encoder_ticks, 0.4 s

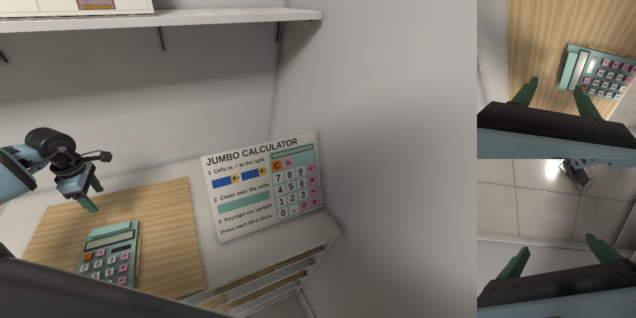R joints -3 28 -51 51 -163 22 -102, 40 -338 445, 1 0 -100, 62 79 0, 110. L joints 30 77 -22 99 -103 90 -46, 377 526 961, 1 -1 -100, -87 -49 -1, 70. Torso joints 506. Base. Head 12 41. Camera 111 18 1440, 74 16 -66, 21 -98 0
2016,2367,1471,2634,195,2298,888,110,2385,2919,1801,3177,881,3067,1519,70,506,0,0,2048,2185,2514

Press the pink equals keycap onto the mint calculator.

done
